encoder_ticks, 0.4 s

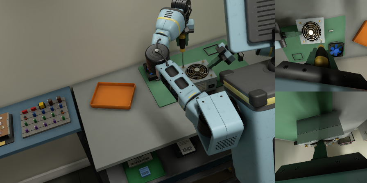R joints 82 24 -63 83 96 -58 -47, 552 21 113, 3 80 -60, -100 3 0, 0. L joints 122 20 -86 64 -85 100 -155, 606 149 265, 0 -1 -100, 33 95 -1, 31. Torso joints 441. Base. Camera -572 575 1235, 69 -10 -71, -26 -96 -13
2978,2320,1333,2989,3146,1392,1515,0,3441,2279,1069,2773,1084,3189,287,31,441,0,0,2048

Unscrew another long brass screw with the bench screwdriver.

2979,2317,1328,2982,3141,1389,1516,0,3456,2270,1037,2763,1106,3171,766,0,440,0,0,2048
